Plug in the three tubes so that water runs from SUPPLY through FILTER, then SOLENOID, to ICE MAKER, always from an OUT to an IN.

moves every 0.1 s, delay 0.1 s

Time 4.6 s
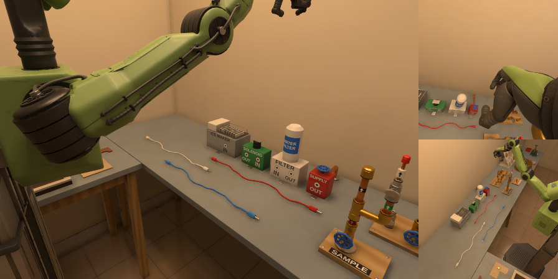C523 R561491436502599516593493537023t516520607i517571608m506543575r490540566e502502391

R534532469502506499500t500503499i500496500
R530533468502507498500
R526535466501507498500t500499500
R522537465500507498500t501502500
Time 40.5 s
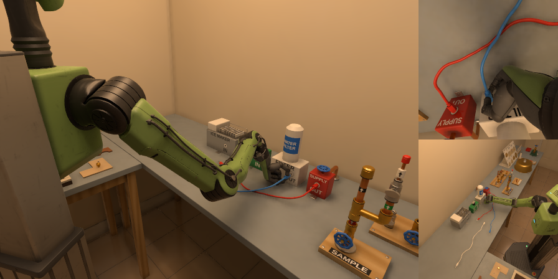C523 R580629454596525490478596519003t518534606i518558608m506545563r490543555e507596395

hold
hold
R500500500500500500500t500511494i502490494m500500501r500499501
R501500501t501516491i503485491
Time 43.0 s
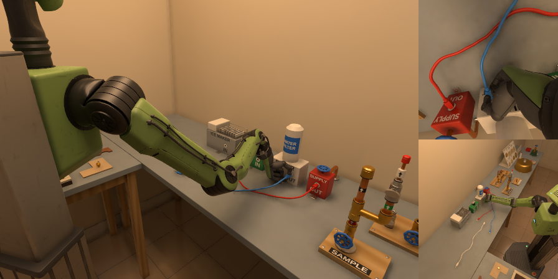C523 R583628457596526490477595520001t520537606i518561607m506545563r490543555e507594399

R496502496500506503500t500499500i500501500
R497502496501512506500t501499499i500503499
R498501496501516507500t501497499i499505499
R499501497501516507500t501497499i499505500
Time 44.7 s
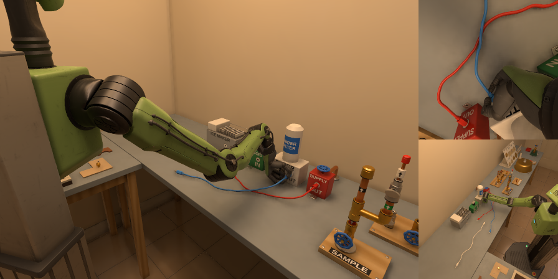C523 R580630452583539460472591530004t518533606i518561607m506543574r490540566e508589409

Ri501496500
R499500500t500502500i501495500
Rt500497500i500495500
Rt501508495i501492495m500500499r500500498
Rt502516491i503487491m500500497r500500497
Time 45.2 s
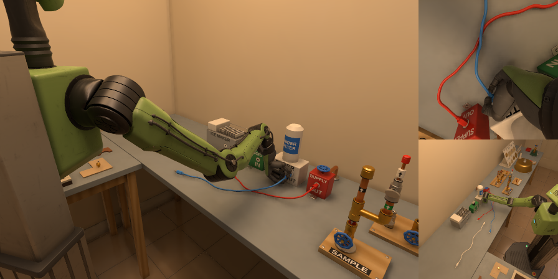C523 R580630452583539460472591530001t518534606i519557608m506543574r490540566e508589408

Rr500500497
R502499502t502515493i503487493m500500497r500500497
R502499503501500500500t502517490i504484490m500500497r500500497
R502499503t502520487i504482487m500500497r500500497
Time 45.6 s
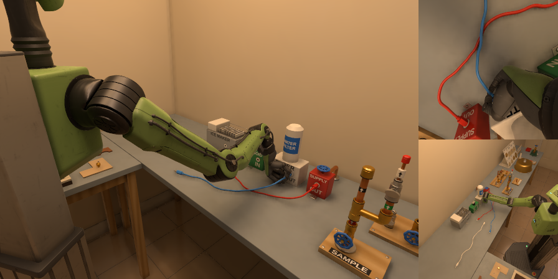C523 R580630452583539460472591531000t519538604i519554606m506543571r490540562e508589409

Rt503524484i505479484m500500497r500500497
Rt504526482i506477482m500500497r500501497
Rt504528479i506475479m500500497
Rt504529478i506474478m500500497r500501498
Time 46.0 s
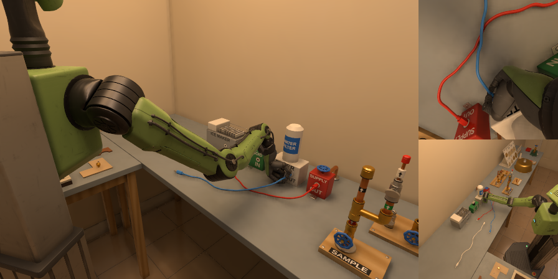C523 R580630452583539460472591531000t519539603i519554605m506543567r490541559e508589409

R504498503m500500497r500501498
R507498504m500501498
R508498507i506474479r500501499
R509498508501500501500t504527480m500501499
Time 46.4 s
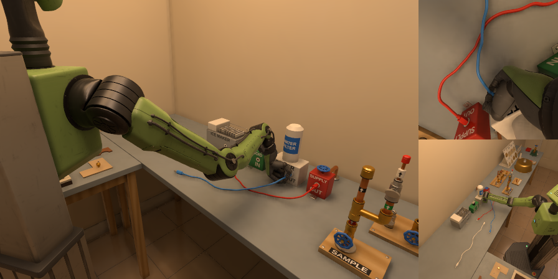C523 R581630452583539460472591531000t519540602i520554604m506544563r490542556e509588410

R509498509i506474480m500501499
R508499509i506474481
R508498509
R507498509502500500500
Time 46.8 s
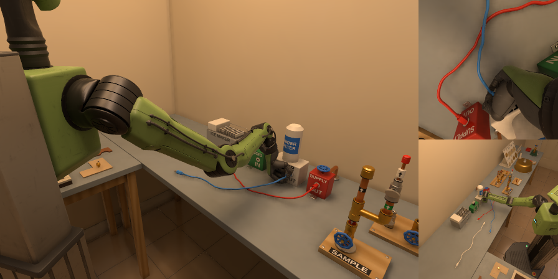C523 R582630452582541460471590531000t519540602i520554604m506545562r490543556e509587411

Rr500501500
hold
R505497507
R502497504500501499500
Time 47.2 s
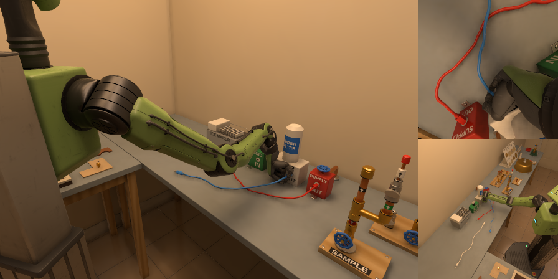C523 R582630453582541461470590531000t519540602i520554604m506545562r490543555e509587412

R500496502
R503496504
R505495506i506474480
R507495506
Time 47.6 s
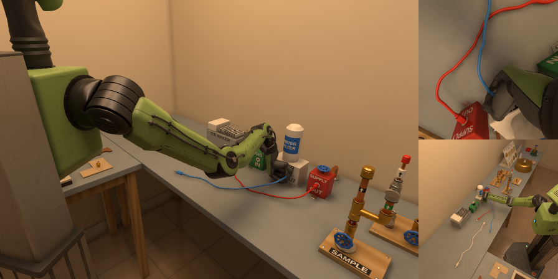C523 R582630453583540461471591530000t519540603i519554605m506545562r490543555e509587411

hold
R507496507502501500500
R506497507
R505496508
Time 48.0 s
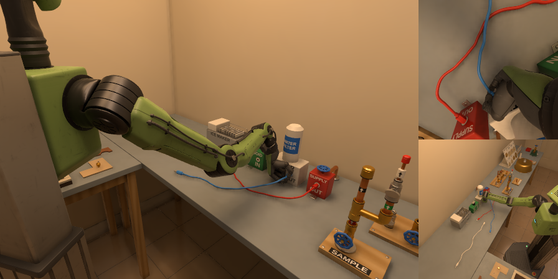C523 R582630453583540461470590530000t519540602i520554604m506545562r490543556e509587411

R505495509
R506495507
R507494506
hold
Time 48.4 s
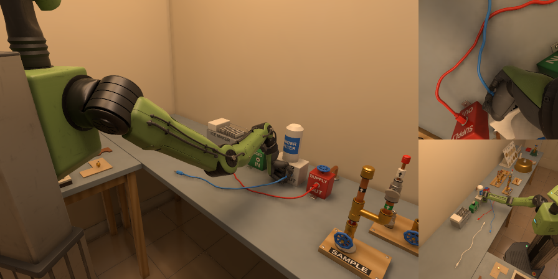C523 R582630453583541461470590530000t519540602i520554604m506545562r490543556e509587411

hold
R504494503501502499500
R501494501
R500495500500502499500
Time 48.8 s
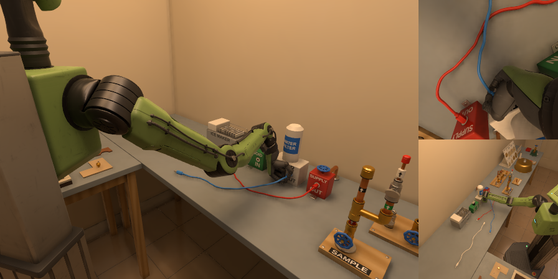C523 R582629453583540461471591530000t519540603i520554605m506545562r490543556e509587410

R498495499500502499500
Rt504527479i506473479
R499496499
Ri507472478
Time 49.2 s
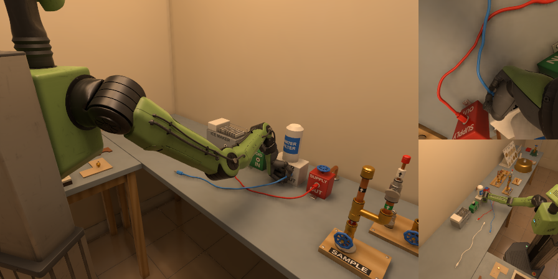C523 R582629452583539460472591530000t519541603i519555605m506545562r490543556e509588409

hold
hold
Rt503518487i505479486m500499503r500499502
Rt501501499i501496498m500498507r500498506
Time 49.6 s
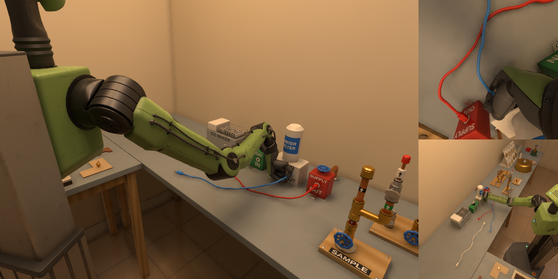C523 R582629452583539459473591530000t518542603i519556605m506545562r490543556e509588409

Rt499487504i498509502m500500508
R498497500t499484504i498512502m500500509
R498498501t499483505i498512502r500500503
Rt499493501m500499504r500499505
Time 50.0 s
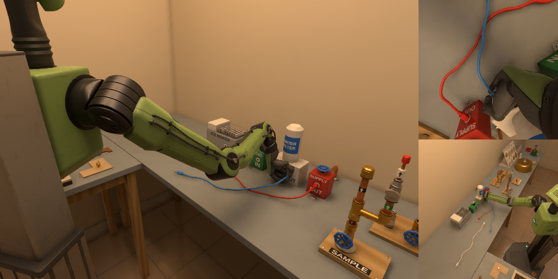C523 R582628451583538459473591531010t517529607i517566607m506544572r490541562e509588409

Rt500499499i500501500m500500502
R500501501i500498500m500500502
R499500500
R498499500
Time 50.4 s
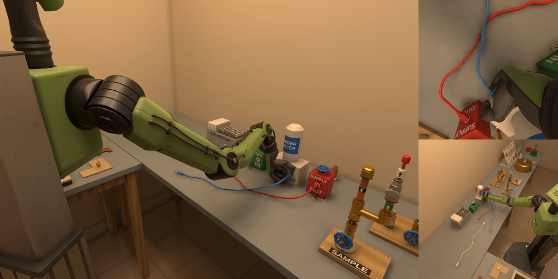C523 R582628452583539459472591531015t517526607i517568608m506543575r490540566e509588409

R495498501
R493495503501500499500m500500499
R491489501502499497500
R491482499503498494500
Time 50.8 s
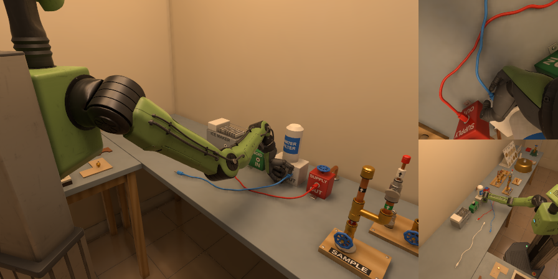C523 R579626453583538460473591532014t517526606i517568608m506543575r490540566e508589407

R494476495503498492500
R498474491503498491500
R501477490502497491500
R502482491502497492500
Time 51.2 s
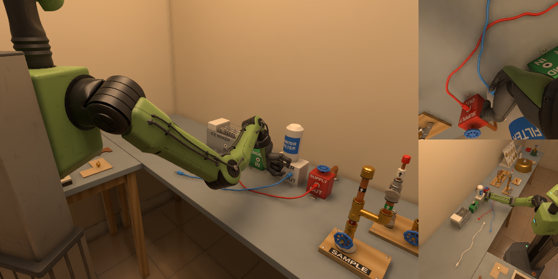C523 R578617451588530464483592535014t517526606i517568608m506543574r490540566e510591399

R502489494
hold
R500499500500500499500
hold
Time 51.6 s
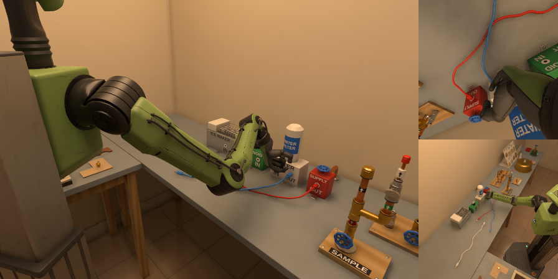C523 R578613449591525466487593535014t517526606i517568608m506543574r490540566e511591396

R500500499500500500500
hold
R500500500
R499500501503503500500
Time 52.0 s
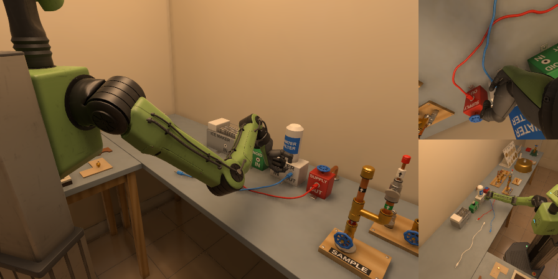C523 R578613449591525467487593536014t517526606i517568608m506543574r490540566e511591395

R497500503509508499500
R494501505514511498500
R491501507516511499500
R488502508515511500500
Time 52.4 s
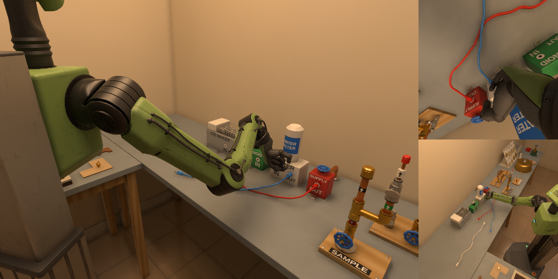C523 R576613450587529460494587550014t517526606i517568608m506543574r490540566e511592395

R487502509515511500500
R486503510516512501500
R485503511516512501500
R485502511516511501500
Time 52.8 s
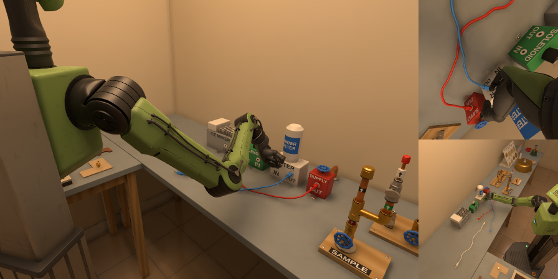C523 R571615454579539454504573568014t517526606i517568608m506543574r490540566e509593396

R485503510515511502500
R485503511515511502500
R484503512516511503500
R484503511516511503500
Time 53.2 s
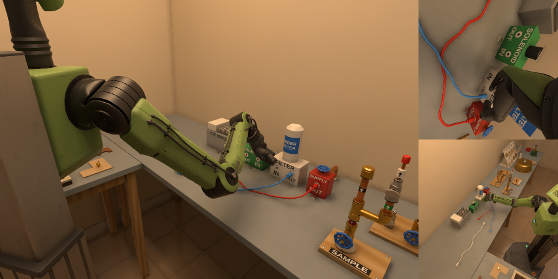C523 R564616458571552452514556581014t517526606i517568608m506543574r490540566e507595397

R484503511515511503500
R484504511515511504500
R484504512515511504500
R484504511515511504500
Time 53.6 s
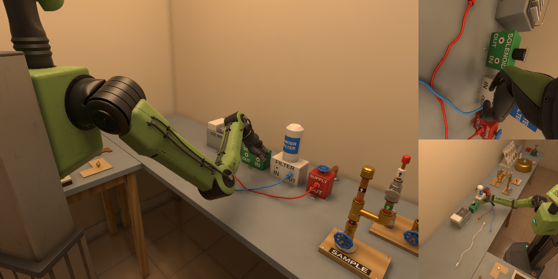C523 R558618462561564454525540588014t517526606i517568608m506543574r490540566e505597398

R483503511515511505500
R483504511515511505500
R484504512515511505500
R484504512515511506500
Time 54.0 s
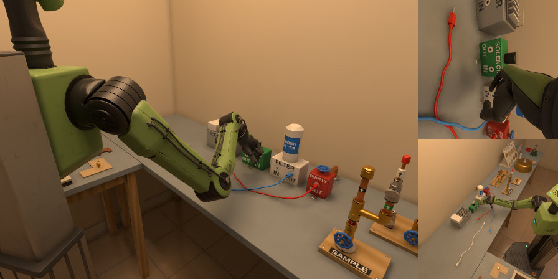C523 R550620468548579462539520590014t517526606i517568608m506543574r490540566e501600398

R483504511515511506500
R483504511515511506500
R484504511515511507500
R484505511514511507500
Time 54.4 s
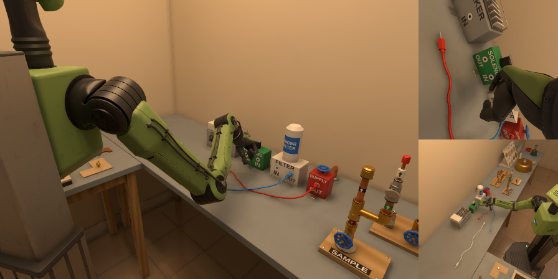C523 R543622473535590474552505585014t517526606i517568608m506543574r490540566e498602397

R484505510514511507500
R485505510514511507500
R485505511514511508500
R485505511513511508500
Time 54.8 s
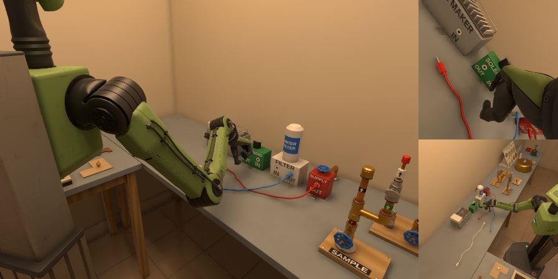C523 R537624477524596486564495577014t517526606i517568608m506543574r490540566e496604397

R485505510513510508500
R485505509514510509500
R485505509514511509500
R487505509513511509500
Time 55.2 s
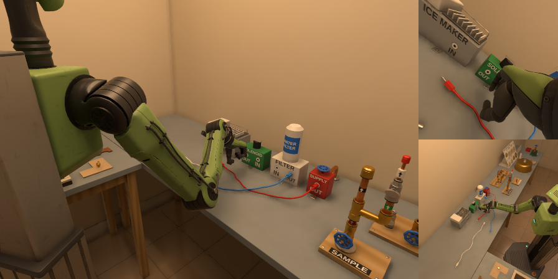C523 R529627483509599506577489563014t517526606i517568608m506543574r490540566e492607396

R487506509512511510500
R488506508513511510500
R489506507513510510500
R491506506513510509500
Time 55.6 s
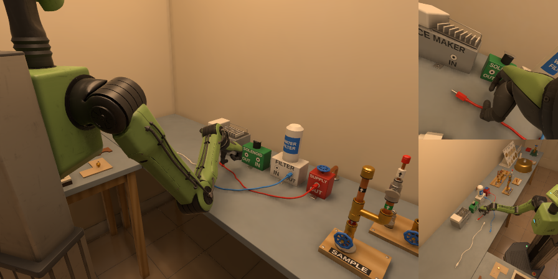C523 R523629487498597524588490547014t517526606i517568608m506543574r490540566e489609394

R492506504512511510500
R495505503510509508500
hold
hold
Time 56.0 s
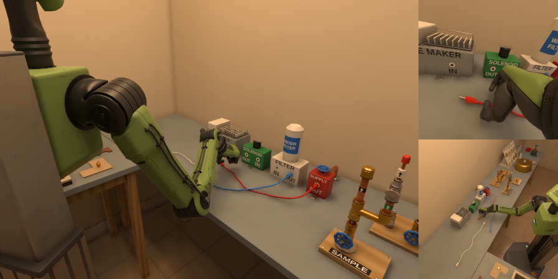C523 R521631489491592539594495534014t517526606i517568608m506543574r490540566e487610392

R500500500
hold
R498503504498498500500
R494508512495496500500
R491514519495494501500
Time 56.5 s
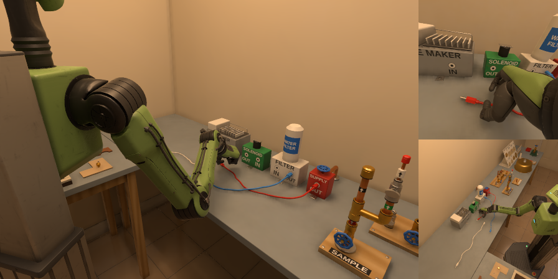C523 R520632491490592538593496536014t517526606i517568608m506543574r490540566e485610395

R490519521496494502500
R493520516498496502500
R496516508499498501500
R498511503500499501500
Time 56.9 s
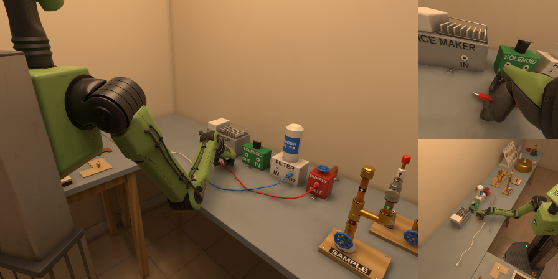C523 R516640498485594532591500542014t517526606i517568608m506543574r490540566e481610401

hold
hold
hold
Rt500504500i500496500
Ri500495500
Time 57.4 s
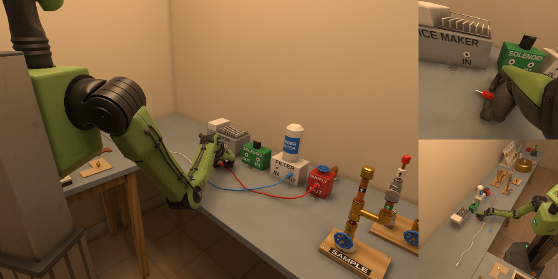C523 R516642498485593532590500543014t517526606i517567608m506543574r490540566e481611401

Rt500504500
Rt500503500i501495500
Ri501495500
Rt500502500i501495500
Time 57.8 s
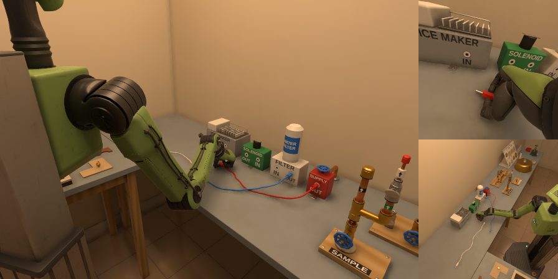C523 R516642498485593532590500543007t518530606i518563608m506543574r490540566e481611401

Rt500503500i500498500
Rt500504499i500496498m500500499r500500499
Rt501509496i502491495m500500497r500500497
Rt502513493i503486492
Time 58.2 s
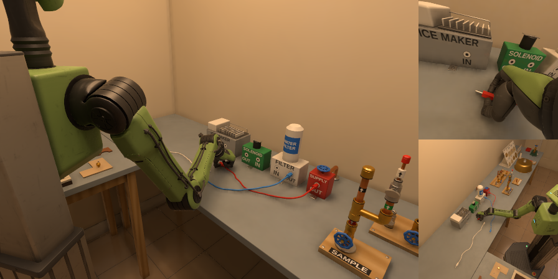C523 R516642498484593532590500543004t518532606i518559608m506543574r490540566e481611401

Rt501513493m500500497r500500497
R501498500t501514493i502486493m500500497r500500497
R500494500m500500497
R500488500500500499500t501512494i502488493m500500497r500500497
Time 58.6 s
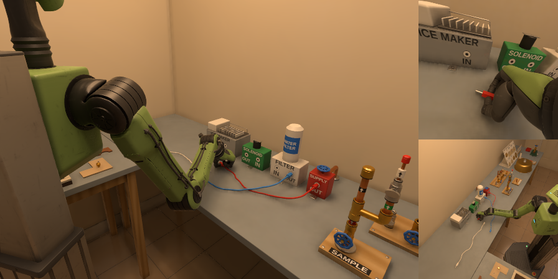C523 R516641498485593532591500543002t518534605i520558607m506543570r490541562e481610401

R500483500t501511495i500489494m500500497r500500497
R500480500500501499500t501506497i498493496m500500497
R500480500m500500497r500501497
R500487501i501494496m500500497
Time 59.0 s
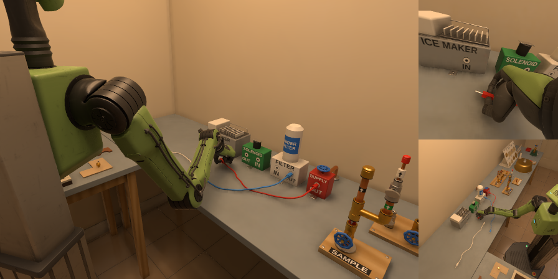C523 R516634498486594532591499542001t518534606i518558608m507543566r490541559e483610403

Rt501505497m500501498
Rm500501498r500501499
hold
hold
